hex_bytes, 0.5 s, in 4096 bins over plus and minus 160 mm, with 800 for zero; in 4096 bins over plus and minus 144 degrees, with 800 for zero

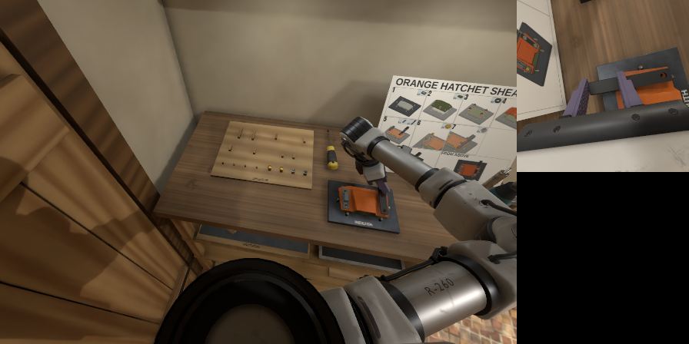R 382 582 407, 60 79 -12, -20 1 -98, 44. Base. Camera 641, 0 79 61, 100 0 0

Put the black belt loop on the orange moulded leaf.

7D17FB8417FC8037FBB07800800800
